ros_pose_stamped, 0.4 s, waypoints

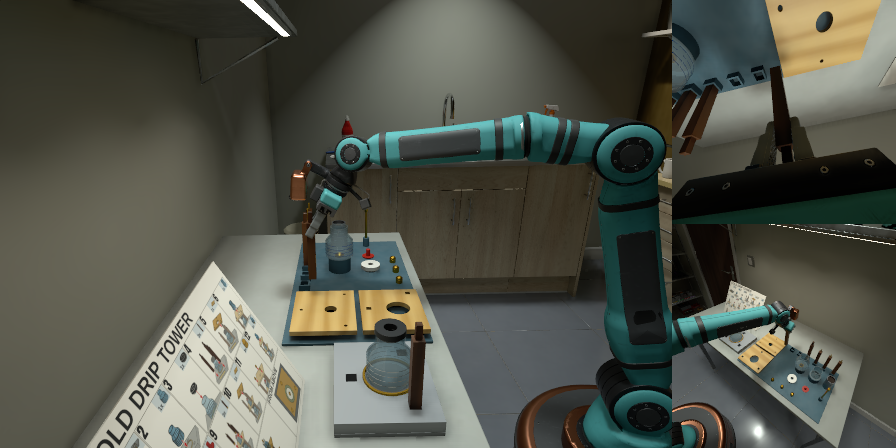R 857 -26 202, 49 10 -86, -21 98 0, 19. Camera 586 912 562, 20 -92 -33, -98 -21 -2
pose: {position: {x: 0.8573, y: -0.0256, z: 0.2016}, orientation: {x: -0.102, y: 0.960, z: 0.027, w: 0.259}}
gripper: {position: 0.0192}

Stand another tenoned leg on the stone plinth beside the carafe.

pose: {position: {x: 0.7838, y: 0.1200, z: 0.1948}, orientation: {x: -0.103, y: 0.960, z: 0.029, w: 0.259}}
gripper: {position: 0.0112}
